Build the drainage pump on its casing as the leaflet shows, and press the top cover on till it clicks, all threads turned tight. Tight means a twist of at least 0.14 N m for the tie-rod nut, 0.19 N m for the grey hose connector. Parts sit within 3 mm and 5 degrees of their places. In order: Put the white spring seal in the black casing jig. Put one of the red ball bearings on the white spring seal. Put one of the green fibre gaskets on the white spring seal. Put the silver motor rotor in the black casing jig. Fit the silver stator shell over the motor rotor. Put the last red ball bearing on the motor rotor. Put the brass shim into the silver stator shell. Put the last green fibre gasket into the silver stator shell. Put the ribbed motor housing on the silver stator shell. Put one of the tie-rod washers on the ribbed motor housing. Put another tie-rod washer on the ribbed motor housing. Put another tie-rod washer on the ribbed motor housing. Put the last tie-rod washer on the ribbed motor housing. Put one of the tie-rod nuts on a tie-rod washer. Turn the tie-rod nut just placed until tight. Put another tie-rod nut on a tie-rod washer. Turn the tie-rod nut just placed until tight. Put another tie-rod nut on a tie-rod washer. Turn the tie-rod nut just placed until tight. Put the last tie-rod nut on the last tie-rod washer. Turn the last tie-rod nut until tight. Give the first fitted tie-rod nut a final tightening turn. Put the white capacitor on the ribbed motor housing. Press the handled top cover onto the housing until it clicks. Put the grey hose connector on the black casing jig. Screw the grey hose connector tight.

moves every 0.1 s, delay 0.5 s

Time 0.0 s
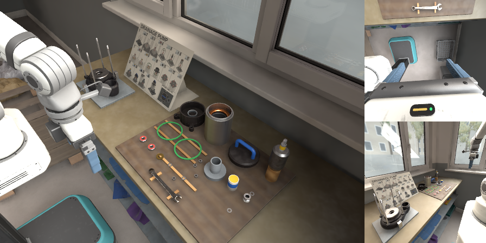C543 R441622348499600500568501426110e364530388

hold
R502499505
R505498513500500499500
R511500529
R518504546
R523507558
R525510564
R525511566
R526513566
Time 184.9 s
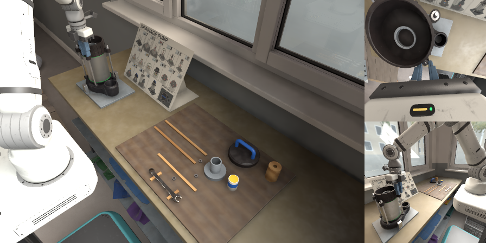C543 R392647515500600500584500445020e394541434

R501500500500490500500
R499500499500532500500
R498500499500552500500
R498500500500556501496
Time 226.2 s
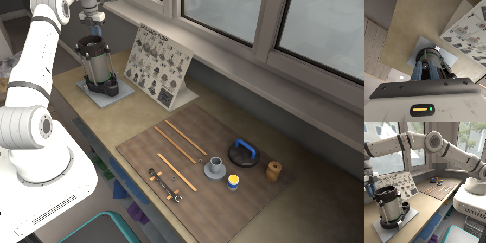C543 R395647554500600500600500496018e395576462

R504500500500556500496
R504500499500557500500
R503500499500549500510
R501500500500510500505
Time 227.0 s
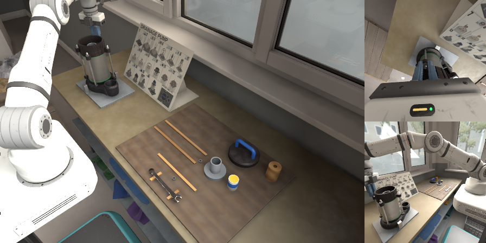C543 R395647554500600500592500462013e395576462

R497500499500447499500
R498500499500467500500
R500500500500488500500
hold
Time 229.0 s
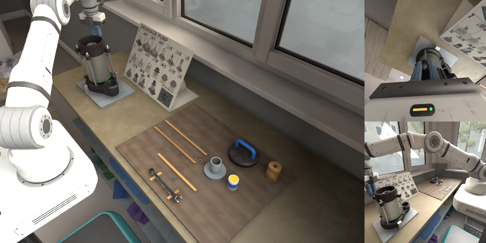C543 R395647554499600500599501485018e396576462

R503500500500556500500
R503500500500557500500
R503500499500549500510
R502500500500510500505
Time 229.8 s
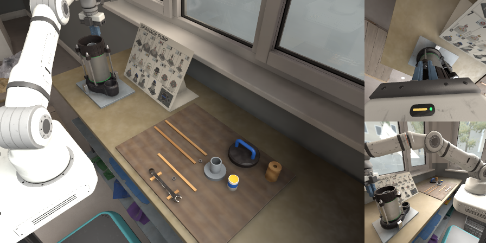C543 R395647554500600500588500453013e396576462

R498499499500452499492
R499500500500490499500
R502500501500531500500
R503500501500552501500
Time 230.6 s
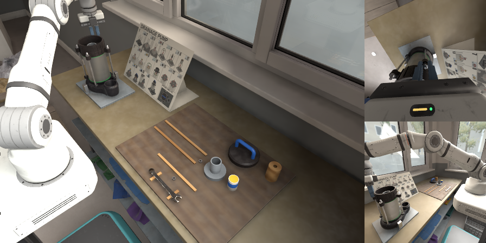C543 R394647554500600500592500540013e395576462

R500500501500469500500
R498500501500448500500
R497500500500443499500
R497499499500443499500
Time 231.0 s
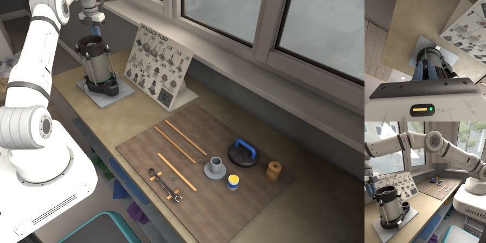C543 R395647554500600500593500462013e395576462

R498499499500451500492
R499500500500490500500
R502500500500532500500
R503500500500553500500
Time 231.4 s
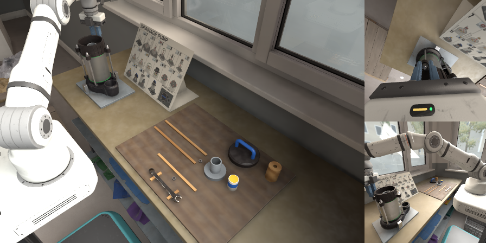C543 R395647554500600500599500485018e396576462

R504500500500557500496
R503500499500556500500
R503500499500548500510
R501500500500510500505
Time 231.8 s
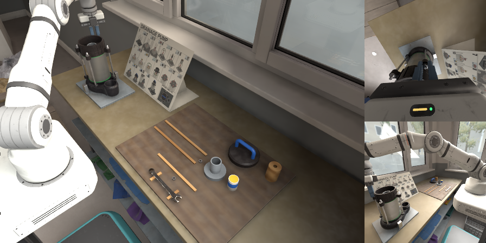C543 R394647554500600500594500533013e395576462

R500500500500468500500
R498500500500448500500
R497499500500444500500
R497499500500443499500
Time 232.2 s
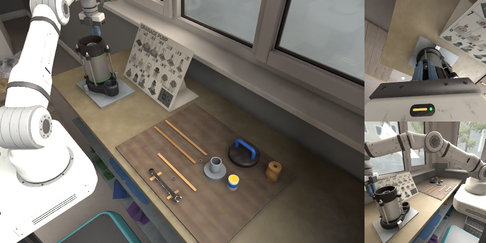C543 R395647554500600500592500462013e395576462

R498500499501451499492
R499500499500490500500
R502500500500532501500
R503500500500553501500
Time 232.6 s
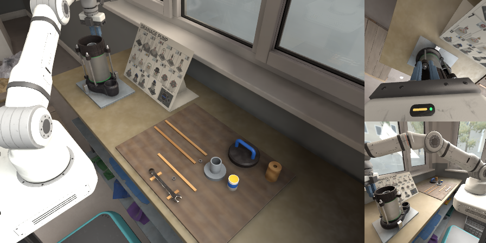C543 R395647554500600500600500495018e395576462

R504500500500557500496
R503500499499557500500
R503500499499549500510
R501500500500510500505
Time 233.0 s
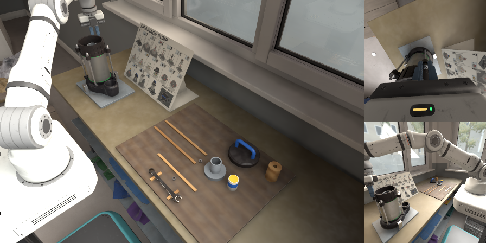C543 R394647554500600500594500533013e395576462

R500500501500468500500
R498500500500447500500
R497500500500443499500
R497499499501444499500
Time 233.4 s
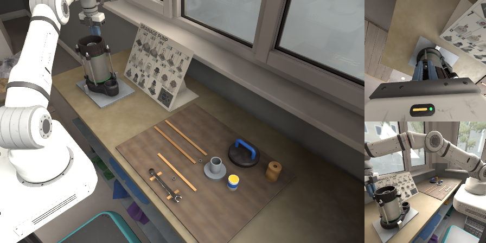C543 R395647554500600500588500453013e396576462

R498499499500452500492
R500499500500490500500
R502500501500532500500
R503500501500552500500
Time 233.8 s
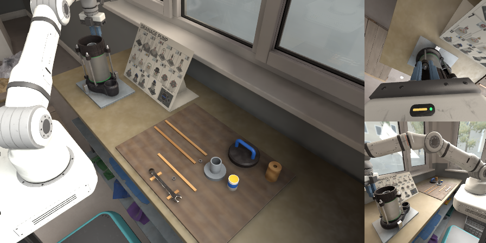C543 R395648554500600500599500485018e396576462

R503500500500557500496
R504500500500558501500
R503500500500550501510
R502500500500510500505
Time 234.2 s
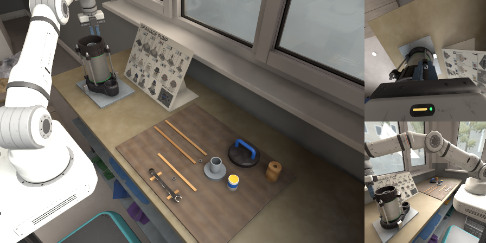C543 R394647554500600500592500540013e395576462

R500500501500468499500
R498500501500448499500
R496499500501444500500
R497499499501444500500
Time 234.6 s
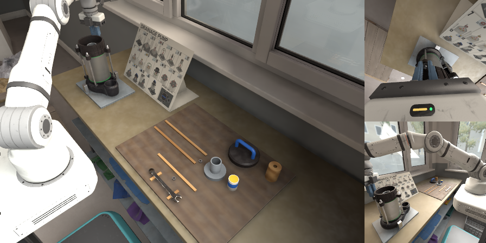C543 R395647554500600500593500462013e396576462

R498499499500448499500
R498500499500467499500
R499501500500487500500
hold
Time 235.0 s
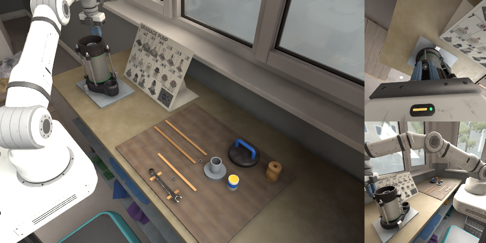C543 R395648554500600500600500496018e395576462

hold
R501500500500524500492
R502499500500547500500
R503499500500556501500
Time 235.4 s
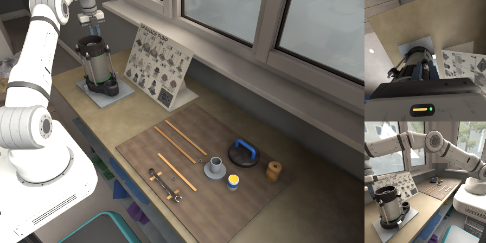C543 R394647554500600500585500552018e395575461

R503499500500556501500
R503499500500556500500
R503499499500549500505
R502499500500510500500
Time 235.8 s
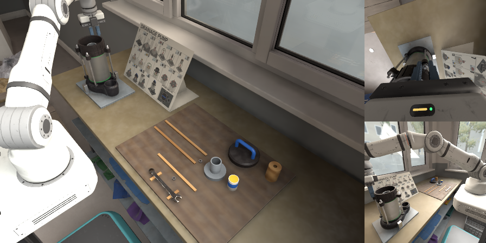C543 R394648554500600500590500543018e395576462

R500499501500468500500
R498500501500448500500
R497500500500444499500
R497500499500443499500
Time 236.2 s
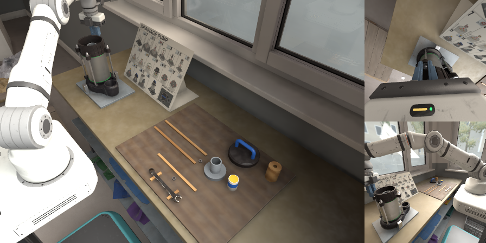C543 R395648554500600500589500454013e396575461

R497499499500451500491
R499500500500490500500
R502500500500532500500
R503500500500552500500
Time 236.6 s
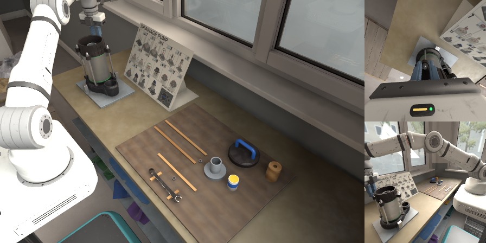C543 R395648554500600500600500495018e395576462

R504500500500556500500
R504500499500557501500
R503500499500549501510
R501500500500510500505
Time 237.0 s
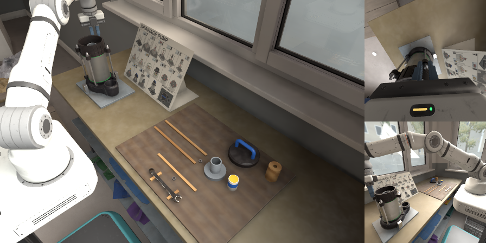C543 R394647554500600500592500540013e395576462

R500500500500469499500
R499500500500448499500
R497499500500444500500
R497499500500443500500
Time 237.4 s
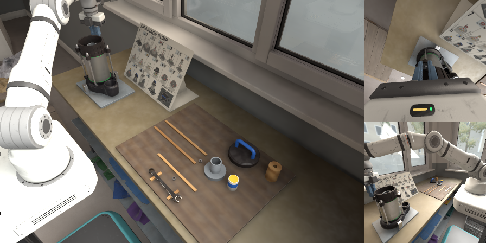C543 R395647554500600500589500454013e396575461

R498500499501451499492
R499500499500490499500
R502500500500532500500
R503500500500553501500
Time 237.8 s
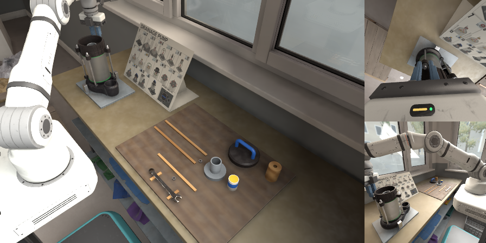C543 R395647554500600500600500496018e395576462

R504500500500557501500
R503500499499557501496
R503500499499549500510
R501500500500510500505
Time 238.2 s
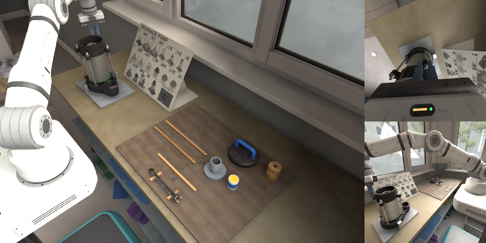C543 R394647554500600500594500533013e395576462

R499500500501468500500
R498499500500447499500
R497499500500443499500
R497500500500443500500
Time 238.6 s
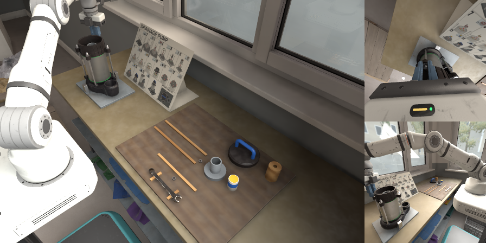C543 R395647554500600500592500462013e396576462

R498500499500451500492
R500500500500490500500
R502500501500532500500
R503500501500553500500
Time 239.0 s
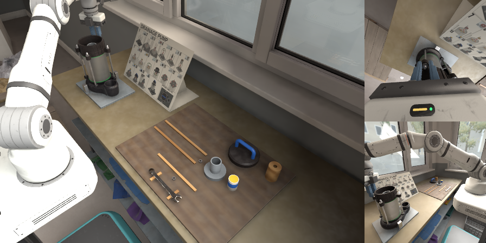C543 R395647554500600500600500496018e395576462

R503500500500557500496
R503500500500558500500
R503500499500550500510
R502499500500510500505
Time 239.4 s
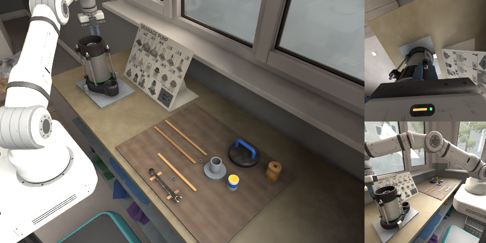C543 R394647554500600500591500540013e395576462

R500499501500468500500
R497500501500447500500
R497500500500443499500
R497500499501444499500
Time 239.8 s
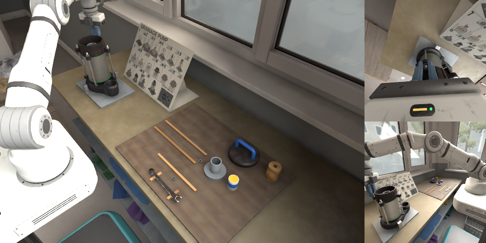C543 R395647554500600500592500462013e395576462

R498499499500452500492
R499499499500490500500
R502499500500532500500
R503499500500552500500
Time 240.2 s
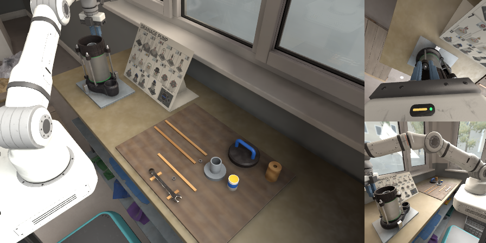C543 R395647554500600500600500496018e395576462

R504499500500556501496
R503499499500557501500
R503499499500549500510
R501499500500510500505
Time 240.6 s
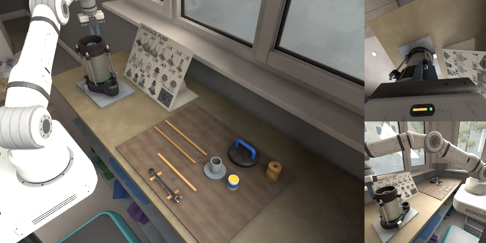C543 R394647554500600500592500540013e395576462

R500499500500468500500
R499499500500447500500
R497500500500443499500
R497500499500444499500
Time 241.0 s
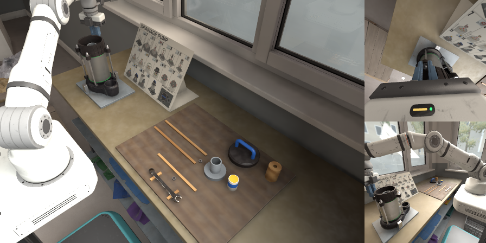C543 R395647554500600500592500462013e396576461

R498500499500452499492
R499500500500490500500
R502500501500532500500
R503500501500552500500
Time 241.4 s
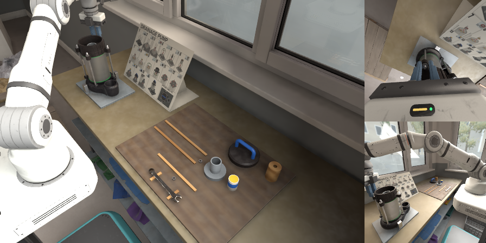C543 R395647554499600500600501496018e395576462

R503500500500556500495
R503500500500557501500
R503500499500550501510
R502500500500510500504
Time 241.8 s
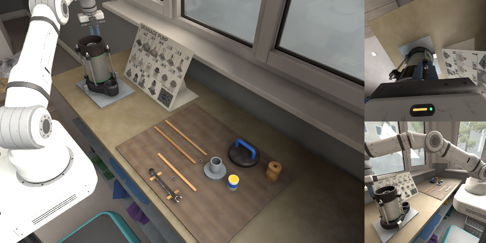C543 R394647554500600500592500540014e395576462

R500500501500468499500
R498500501501448499500
R496499500501445500500
R497499499500448500500
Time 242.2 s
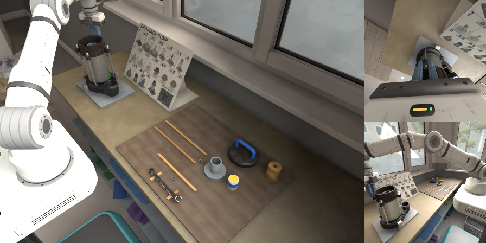C543 R395647554500600500593500462014e396576462

R498500499500454499500
R499500500500472499500
R499499500500490500500
hold
